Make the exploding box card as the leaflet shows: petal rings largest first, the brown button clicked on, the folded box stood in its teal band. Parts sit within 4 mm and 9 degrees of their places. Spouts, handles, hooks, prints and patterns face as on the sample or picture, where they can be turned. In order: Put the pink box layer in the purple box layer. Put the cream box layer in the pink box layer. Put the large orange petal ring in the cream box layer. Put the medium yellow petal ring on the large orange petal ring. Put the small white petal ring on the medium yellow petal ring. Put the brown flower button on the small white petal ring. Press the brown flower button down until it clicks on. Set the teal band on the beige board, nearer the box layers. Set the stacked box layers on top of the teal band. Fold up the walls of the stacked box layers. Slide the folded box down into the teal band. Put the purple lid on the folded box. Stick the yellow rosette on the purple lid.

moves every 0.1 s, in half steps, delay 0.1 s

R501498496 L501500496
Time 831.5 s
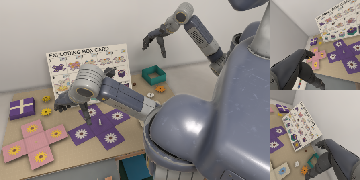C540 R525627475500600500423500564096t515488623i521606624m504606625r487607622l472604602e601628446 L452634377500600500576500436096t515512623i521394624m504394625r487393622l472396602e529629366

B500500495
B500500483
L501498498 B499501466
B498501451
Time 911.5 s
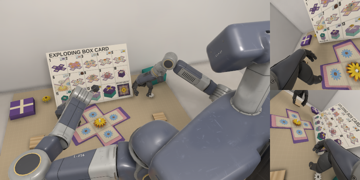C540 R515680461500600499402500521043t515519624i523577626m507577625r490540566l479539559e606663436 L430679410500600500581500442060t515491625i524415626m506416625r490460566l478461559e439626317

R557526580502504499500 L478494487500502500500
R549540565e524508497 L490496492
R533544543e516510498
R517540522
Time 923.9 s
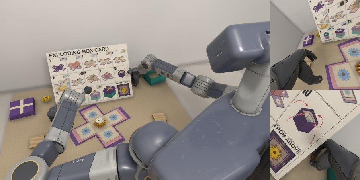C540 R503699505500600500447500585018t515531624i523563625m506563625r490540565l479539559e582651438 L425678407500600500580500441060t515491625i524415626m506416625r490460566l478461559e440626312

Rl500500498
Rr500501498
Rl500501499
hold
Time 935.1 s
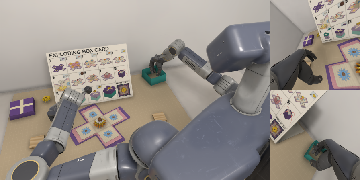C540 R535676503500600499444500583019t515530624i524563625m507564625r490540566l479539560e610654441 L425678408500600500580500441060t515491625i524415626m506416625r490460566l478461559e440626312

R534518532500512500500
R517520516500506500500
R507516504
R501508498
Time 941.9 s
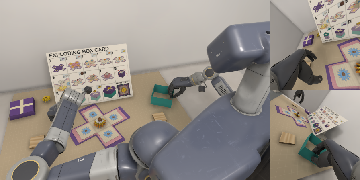C540 R555689465477597506406476525000t515541624i524554625m507554625r490542556l478542551e634683405 L425678408500600500580500441060t515491625i524415626m506416625r490460566l478461559e440626312

hold
hold
Rt502509497m499494497r500501499
hold
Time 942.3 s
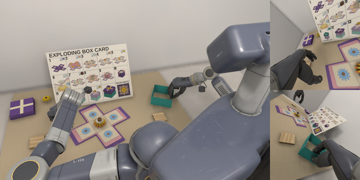C540 R555689465477597506406476525000t515541624i524554625m507554625r490542556l478542551e634683405 L425678408500600500580500441060t515491625i524415626m506416625r490460566l478461559e439626312

hold
R501506498
R501514498
R501516498
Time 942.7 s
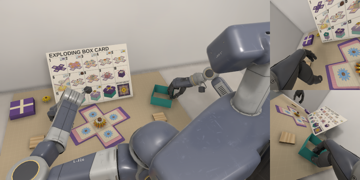C540 R555690465477597506406476526000t515541624i524554625m506554625r490543556l478542551e634683405 L425678408500600500580500441060t515491625i524415626m506416625r490460566l478461559e439626312

R502514499t501507498i499497499m500496498
Rt500502499i500499499m500499499
Rt500499500i500501500m500501500
Rt500498500i500502500m500502500
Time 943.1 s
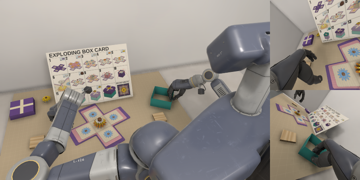C540 R555693465477597506406476526000t515540624i524554625m506554625r490543556l478542551e633684403 L425678408500600500580500441060t515491625i524415626m506416625r490460566l478461559e439626312

Rt500497500i500503500m500503500
Rt500496500i500504500m500504500
Rt500493500i500507500m500507500r500500503l500499504
Rt500493500m500506500r500499503l500499503
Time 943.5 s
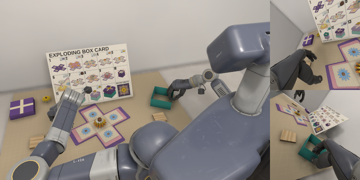C540 R555693465477597506406476526007t515536624i524558625m506558625r490543556l478541551e633684403 L425678408500600500580500441060t515491625i524415626m506416625r490460566l478461559e439626312

Rr500498507l501498506
Rr500499503l501499503
Rr500500502l500500503
Rr500500502l500500502
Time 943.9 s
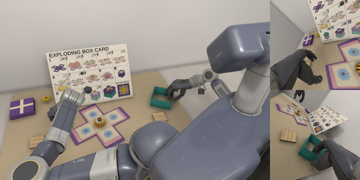C540 R555693465477597506406476526018t515531624i524563625m506563625r490541562l478539556e633684403 L425678408500600500580500441060t515491625i524415626m506416625r490460566l478461559e439626312

hold
Rr500500502
Rr500500502l501500501
R501496498 L502498499500502500500t500496500i500504500m500504500
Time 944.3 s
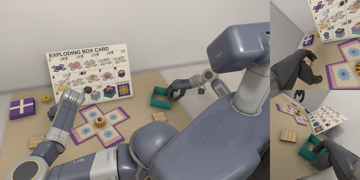C540 R555693465477597506406476526018t515530624i524563625m506563625r490541564l478539558e633684403 L425678408500600500580500441060t515491625i524415626m506416625r490460566l478461559e439626312

R501482498 L509492504500508500500t500488500i500511500m500512500
R502466499r500499501l500500501 L521484507500514500500t500488500i500512500m500512500
R504452499 L533476514500524500500t500489500i500512500m500511500e499484502
R512444497 L543474519500532500500t500497500i500506500m500505500e499482502
